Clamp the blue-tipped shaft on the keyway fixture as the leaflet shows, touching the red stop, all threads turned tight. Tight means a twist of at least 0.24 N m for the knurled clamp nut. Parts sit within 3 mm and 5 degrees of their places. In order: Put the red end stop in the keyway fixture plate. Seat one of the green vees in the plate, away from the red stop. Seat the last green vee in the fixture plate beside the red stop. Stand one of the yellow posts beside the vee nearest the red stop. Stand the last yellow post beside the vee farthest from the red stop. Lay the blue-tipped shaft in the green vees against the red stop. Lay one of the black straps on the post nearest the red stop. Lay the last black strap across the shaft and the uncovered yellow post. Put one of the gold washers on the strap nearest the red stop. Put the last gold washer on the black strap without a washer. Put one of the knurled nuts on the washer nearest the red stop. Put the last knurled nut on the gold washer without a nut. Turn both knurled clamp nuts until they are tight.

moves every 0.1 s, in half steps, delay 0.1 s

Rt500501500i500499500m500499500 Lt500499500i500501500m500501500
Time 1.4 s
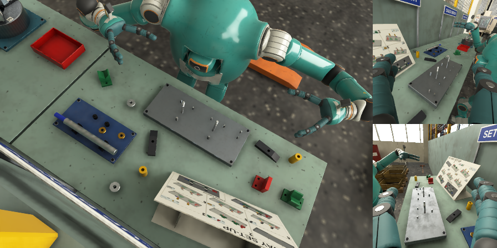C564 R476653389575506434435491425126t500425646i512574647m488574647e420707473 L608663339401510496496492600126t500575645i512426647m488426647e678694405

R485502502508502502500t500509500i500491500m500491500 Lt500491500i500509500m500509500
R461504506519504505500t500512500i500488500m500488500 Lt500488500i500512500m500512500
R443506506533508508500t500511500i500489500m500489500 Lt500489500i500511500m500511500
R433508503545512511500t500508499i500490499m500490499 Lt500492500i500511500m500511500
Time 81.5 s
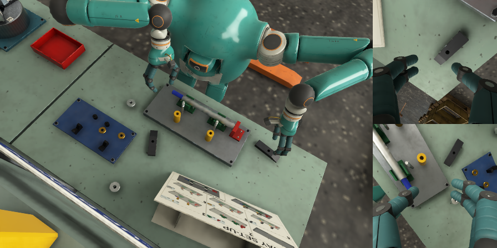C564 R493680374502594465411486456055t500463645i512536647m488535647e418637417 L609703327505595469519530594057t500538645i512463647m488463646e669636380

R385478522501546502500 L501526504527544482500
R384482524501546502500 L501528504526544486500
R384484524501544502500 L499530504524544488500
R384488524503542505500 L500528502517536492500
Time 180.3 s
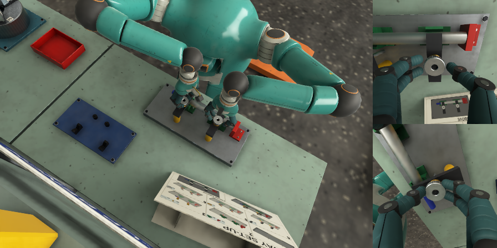C564 R520697366501600500416501446026t500478645i512519646m488522646e450622389 L552696346500600500583500444040t500529645i512472647m488472646e625635336

R498498500500546500500
R498500500500546502500
R498500501500546500500
R498500501500546500500t500530486i500479492m500475490e506484508
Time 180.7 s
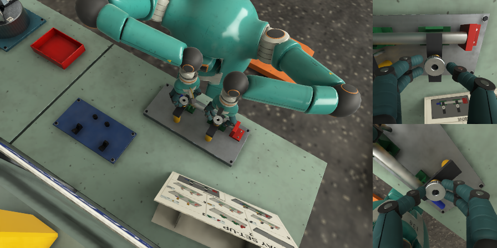C564 R520697366500600500403500477026t500478645i512519646m488522646e451620390 L552696346500600500583500444040t500529645i512472647m488472646e625635336

R498500501500544500500t500532483i500477490m500473488
R500500502500528500500
hold
hold
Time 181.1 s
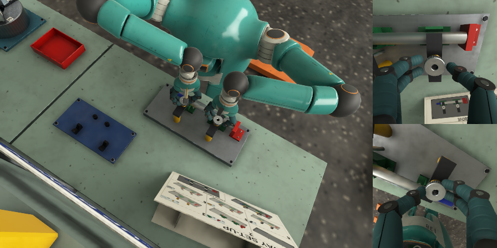C564 R520697366500600499400500503026t500478644i512519646m488522646e452618391 L552696346500600500583500444040t500529645i512472647m488472646e625635336

L500500500500504500500t500496500i500505500m500503500
L500500502500510500500m500504500
L500500502500512500500t500496500i500505500
L500500500500520500500t500501500i500505500m500504500
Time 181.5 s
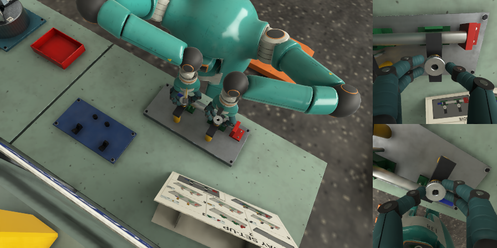C564 R520697366500600499400500503026t500478644i512519646m488522646e452618391 L552696347500600500580500440034t500526645i512476647m488475646e625636336

L500500500500556500500t500501500i500505500m500504500
L500500500500594500500i500502500m500504501
L500500500500614500500i500500499m500501500e501510496
L500500500500618500500t500487496i500511496m500508497
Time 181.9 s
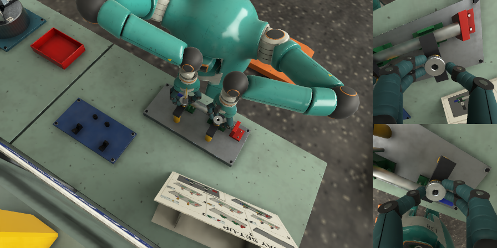C564 R520697366500600499400500503026t500478644i512519646m488522646e452618391 L552696347500600500542500409032t500527645i512478647m488478647e625638335

L500500500500618500500t500474490i500521492m500518493
L500500500500620500500t500467483i500528488m500525489
L500498500500618500500t500468484e499512496
L500498500500618500500t500470486i500525490m500523491
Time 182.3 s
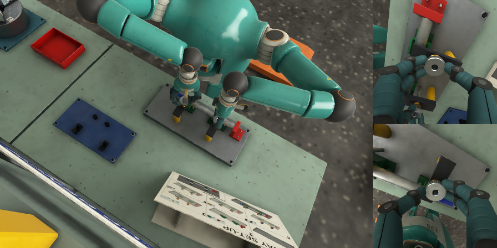C564 R520697366500600500400500502026t500478644i512519646m488522646e452618391 L551697346500600500458500409026t500523644i512480646m488480646e624641334

L500498500502620500500t500476490i500521492m500519493
L500498500501620502500t500477491i500521493m500518494e500512498
L500498500500618502500t500478491i500520493
L500498500500618502500t500475489i500523491m500520492
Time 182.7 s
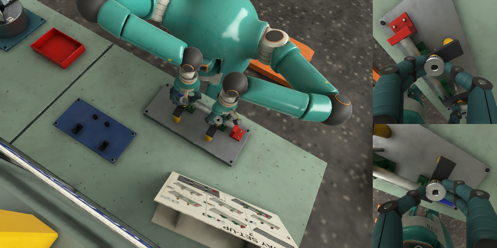C564 R520697366500600500400500502026t500478644i512519646m488522646e452618391 L551697346500600500404500474027t500523644i512480646m488479646e624644333

L500500500500620500500t500471487i500525490m500523491e499514496
L500500500500620500500t500472487i500524490m500522491
L500498500500618500500t500476490i500521492m500518493
L500498500500612500500i500520492e501514496
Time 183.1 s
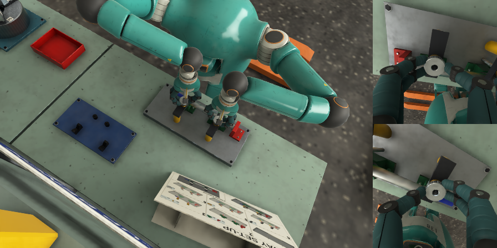C564 R520697366500600499400500502026t500478644i512519646m488522646e452618391 L552697347500600500418500557026t500523644i512480646m488480646e624648332

L500498500500588500500t500477491i500519493m500517494
L500498500500562500500t500474489i500522492m500520493
L500498500502548500500t500471486i500524490m500522491
L500498500502544500500t500476490i500520492m500518493
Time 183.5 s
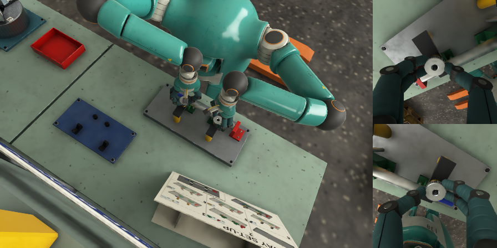C564 R520697366500600499400500502026t500478644i512519646m488522646e452618391 L552697347500600500464501593026t500524645i512480646m488480646e623650331

L500498500500544500500t500477491i500519493m500517494
L500498500500544500500e500498500
L500498500500544500500t500475490i500521492m500518493
L500498500500542500500t500477491i500519493m500517494
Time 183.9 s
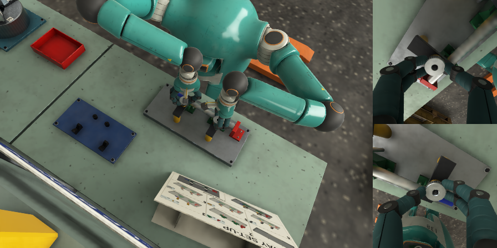C564 R520697366500600500400500502026t500478644i512519646m488522646e452618391 L552697347500600500496500600027t500524645i512480646m488480646e623650331

L500500500500544500500
L500500500502544500500t500473488i500522491m500519492
L500498500500544500500t500470486i500524490m500522491
L500498500500544500500t500467484i500527489m500524490
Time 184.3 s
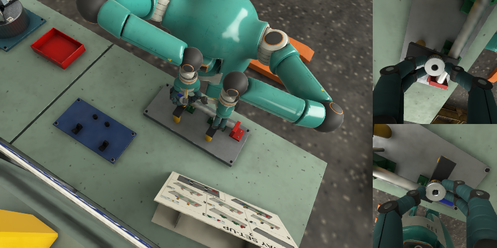C564 R520697366500600499400500502026t500478644i512519646m488522646e452618391 L552697347500600500527500596027t500524645i512480646m488480646e623652331

L500498500500544500500i500527488
L498498500500544500500
L498498500500546500500t500468484e498498500
L500498500500544500500
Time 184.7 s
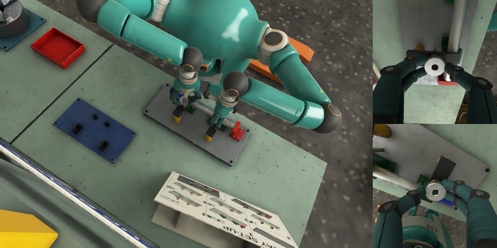C564 R520697366500600499400500502026t500478644i512519646m488522646e452618391 L552697347500600500557500582026t500524645i512480646m488480646e623653331

L500498500500544500500
L498498500500544500500
L498498500500534500500
L498498500500522500500
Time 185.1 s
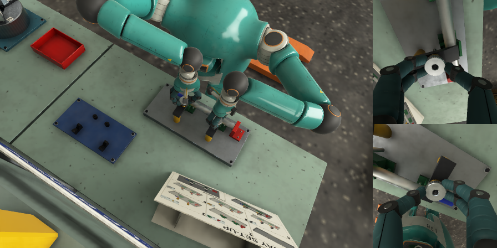C564 R520697366500600500400500502026t500478644i512519646m488522646e452618391 L552697346500600500579500561026t500524645i512480646m488481646e622654330

L498498501500518500500
L500498502500516500500
L500498502500516500500
L498498501500516500500
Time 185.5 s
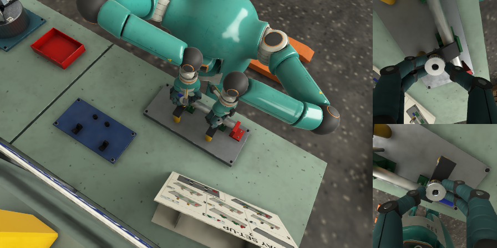C564 R520697366500600500400500502026t500478644i512519646m488522646e452618391 L552697346500600500586500552026t500524645i512480646m488481646e622655330

L500500502500496500500
hold
hold
hold
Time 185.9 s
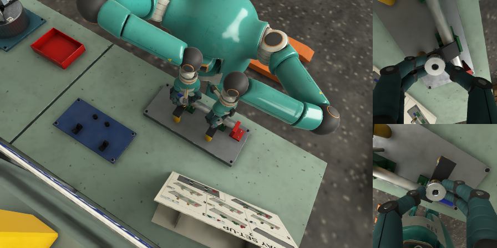C564 R520697366500600500400500502026t500478644i512519646m488522646e452618391 L552697346500600500585500553026t500524645i512480646m488481646e622655330

hold
R500500500500496500500t500522491i500485495m500481493 Lt500478491i500519493m500515494
R500500500500490500500t500505498i500496499m500495499 Lt500495499i500505499m500504499
R500500502500488500500t500499500i500501500m500501500 Lt500501500i500499500m500499500
R500500502500482500500t500498500i500502500m500502500 L500496500t500502500i500498500m500498500
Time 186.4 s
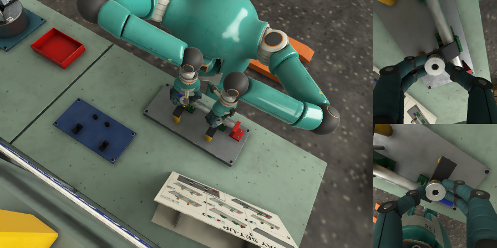C564 R520697366500600500400500497029t500476645i512521646m488523647e452618391 L552697346500600500585500552029t500525645i512478647m488480646e622655330

R500500500500452500500t500497500i500503500m500503500 L500474500t500503500i500497500m500497500e501478502
R500500500500420500500t500497500i500503500m500503500 L502450499498498501500t500505500i500494500m500494500e506448510
R500500500500406500500m500503500 L519436490486488507500t500514500i500485500m500484500e532442521
R500500500500400500500t500499500i500504500 L536432482476478514500t500513500i500484500m500483500e558450531
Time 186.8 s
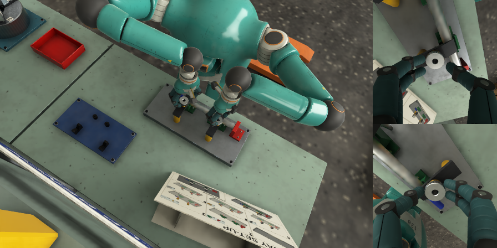C564 R520697366500600500414500449036t500473645i512524646m488526647e450622389 L553688346498600495583504555042t500531645i512472647m488473646e625647333

R500500498498402500500 L545444479469474523500i500488500
R500500500500402500500 L547458477466472526500m500494500
R500498500500402500500e494522492 L555462471476464521500
R500500500500406500500 L564458461488456513500
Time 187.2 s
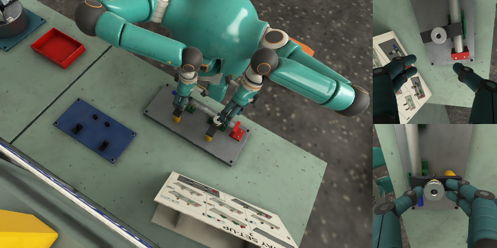C564 R520697366500600500469500405038t500472645i512527646m488527647e448628387 L563677340485595472566530568063t500541645i512460647m488461646e643641343

R498502500500442500500 L574458453496452507500
R498500500500478500500t500501500 L579462450501450502500
L581472449501452502500
L579484450500458502500
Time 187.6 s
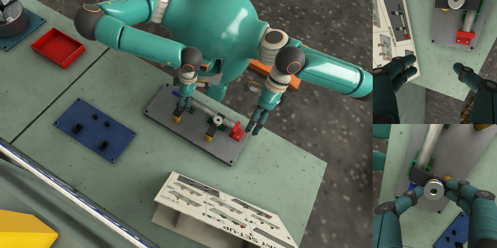C564 R520697366501600500496500400038t500472645i512527646m488527647e448630387 L580669330492594467537533587063t500541645i512460647m488461646e655638355

L559504464498472501500
L535518478497484503500
L513516491498492501500
L503506497
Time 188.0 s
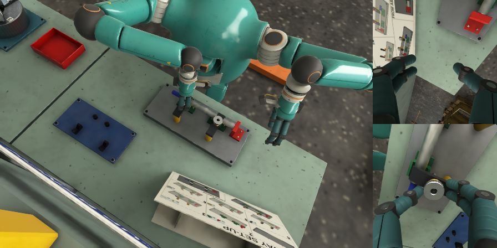C564 R520697366500600500495500400038t500472645i512527646m488527647e448630387 L590671324496594465523535591063t500541645i512460647m488461646e661638362

hold
hold
R502500500500506500500t500499500i500496500m500496500
R500500500500510500500m500495500
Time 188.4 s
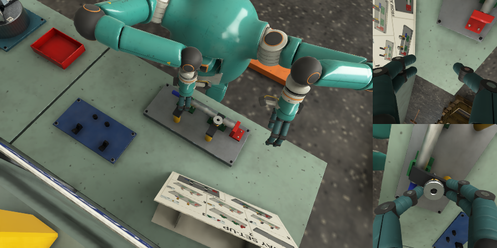C564 R520697366500600500494500400038t500472645i512526646m488527647e448629387 L589671324496594465523535591063t500541645i512460647m488461646e661638362

R500500498500512500500i500495500m500495500
R500500500500514500500i500495500m500495500
R500500500500524500500i500496500m500495500
R500500500500536500500t500499500i500496500m500495500
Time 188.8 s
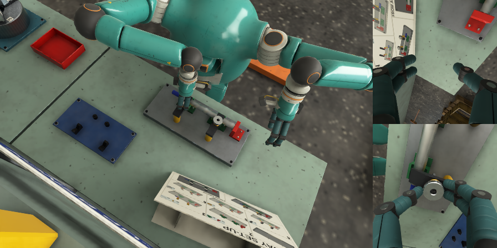C564 R520697366500600500481500402033t500471645i512521646m488521647e448629387 L589671324496594465523535591063t500541645i512460647m488461646e661638362

R500500500500542500500i500496500m500495500e505484505
R500500500500544500500i500495500m500500499
R500500502500544500500i500495500m500500499
R500500502500544500500t500506499i500496499m500493498
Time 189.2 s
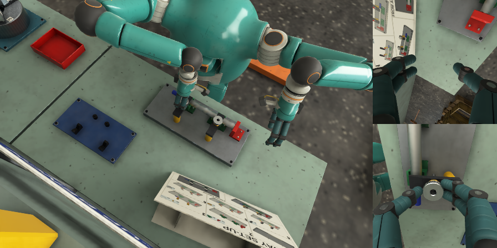C564 R520697366500600499451500413032t500470645i512517647m488521647e449626388 L589671324496594465523535591063t500541645i512460647m488461646e661638362

R500500502500542500500t500520494i500487494m500482494
R500502502500542500500t500531487i500478489m500474489
R501500504500544500500t500532486i500476488m500472488
R501500504502544500500t500532485i500476488m500471487e505484505
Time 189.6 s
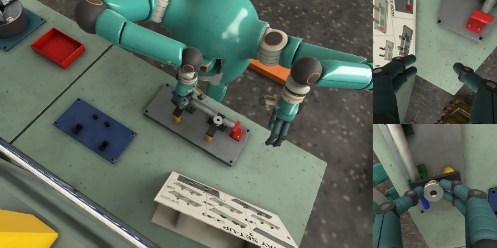C564 R520697366500600499426499433026t500474644i512515646m488519646e449624389 L589671324496594465523535591063t500541645i512460647m488461646e661638362

R501500502502544500500t500531486i500476489
R501500502500542500500
R501500504500542498500
R501500504500544498500
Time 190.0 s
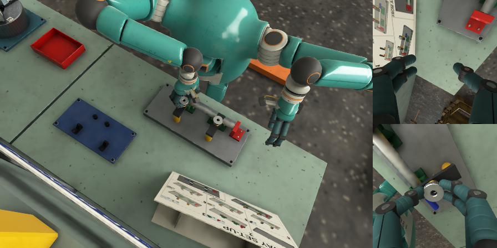C564 R519697366500600499409500459026t500475644i512515646m488519646e450622390 L589671324496594465523535591063t500541645i512460647m488461646e661638362

R503500503500544500500
R503500503500544500500
R503500503500542498500
R503500503500540498500e506484508
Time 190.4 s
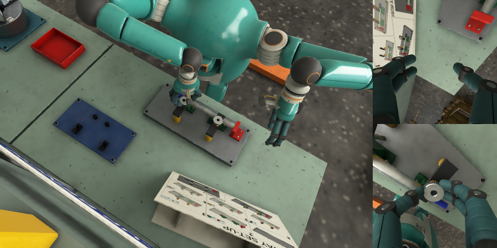C564 R519697366500600499400500491026t500475644i512515646m488519646e451620391 L589671324496594465523535591063t500541645i512460647m488461646e661638362

R505500503500526500500
hold
hold
hold
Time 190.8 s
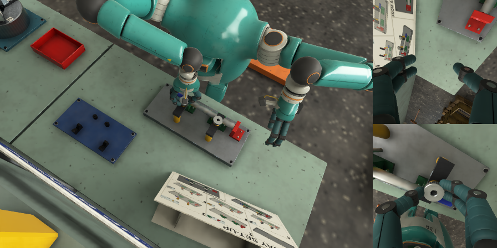C564 R519697366499600499400499503026t500475644i512515646m488519646e452618391 L589671324496594465523535591063t500541645i512460647m488461646e661638362

R502500500500500500500
hold
hold
hold
R500500500500500500500
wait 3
R504500501500494498500t500522491i500483493m500478491
R505500503500488498500t500507498i500495498m500493498
R505500503500486498500t500499500i500501500m500501500
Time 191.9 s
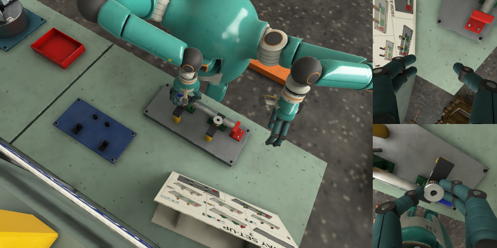C564 R519697366499600500400499500026t500475644i512516646m488519647e452618391 L589671324496594465523535591063t500541645i512460647m488461646e661638362

R504500501500482498500t500498500i500502500m500502500
R504500501500452498500t500497500i500502500m500503500
R502500500498420500500t500496500i500502500m500503500
R500500500498404500500t500497500i500501499e492522492
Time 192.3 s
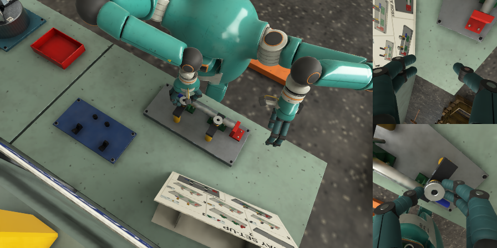C564 R520697366500600500404500474033t500472644i512521647m488523647e451621390 L589671324496594465523535591063t500541645i512460647m488461646e661638362

R500500500500402500500t500501500i500500499
R500500500500400500500t500504500
R500500500500400500500t500502500i500506500m500504499
R500500500500400500500t500501501m500503500e494522492
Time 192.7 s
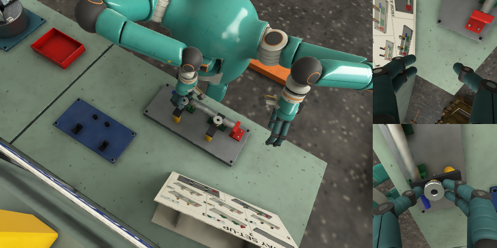C564 R520697366500600499445500416034t500472644i512521646m488525647e449627388 L589671324496594465523535591063t500541645i512460647m488461646e661638362

R500500500500408502500m500503500
R500500500500442500500
R500500500500478500500 L500500500
hold
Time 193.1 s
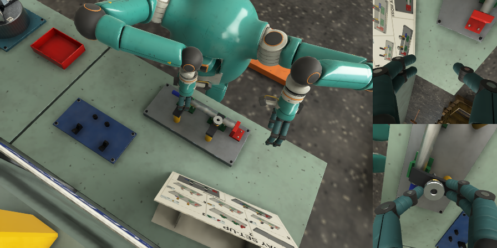C564 R520697366501600500496500400038t500472645i512527646m488528647e448629387 L589671324496594465523535591063t500541645i512460647m488461646e661638362

hold
R500500498500506500500t500499500i500497501m500496500
R500500498500510500500i500496501m500495500
R500500500500512500500m500495500
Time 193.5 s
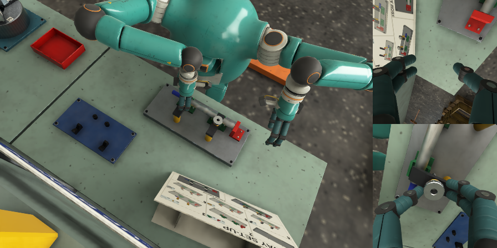C564 R520697366500600499493499400038t500471645i512526646m488526647e448629387 L589671324496594465523535591063t500541645i512460647m488461646e661638362

R500500500500514500500i500495500m500495500
R500500500500524500500i500494500m500495500
R500500500500536500500i500494500m500495500
R500500500500542500500i500494500m500495500
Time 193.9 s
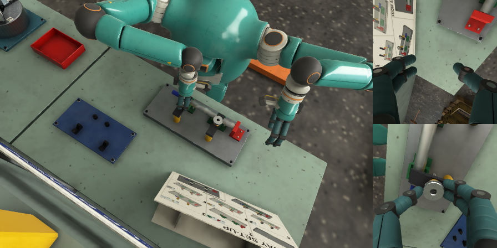C564 R520697366500600499478499402032t500471645i512520647m488521647e448628387 L589671324496594465523535591063t500541645i512460647m488461646e661638362

R500500500500544500500t500501500i500499500m500499500e505484505
R500500502500544500500t500514496i500490496m500490496
R500500502500544500500t500527490i500482491m500480491
R500500502500544498500t500534484i500475487m500473487
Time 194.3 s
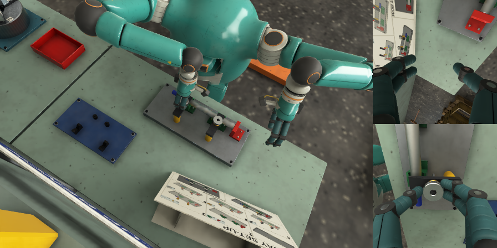C564 R520697366500600499448499414028t500473645i512517647m488520647e449626388 L589671324496594465523535591063t500541645i512460647m488461646e661638362

R500500502500542498500t500532485
R500500502500542500500t500532485i500475489m500472488
R500498502500544500500
R501498502500544500500e507484506
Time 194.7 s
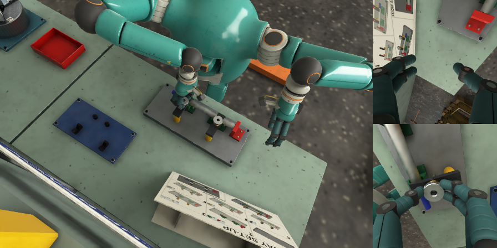C564 R520697366500600499424500435026t500475644i512516646m488519646e449624389 L589671324496594465523535591063t500541645i512460647m488461646e661638362

R501498502500544500500
R501498502500544500500
R501500502502544499500
R501500502500544498500
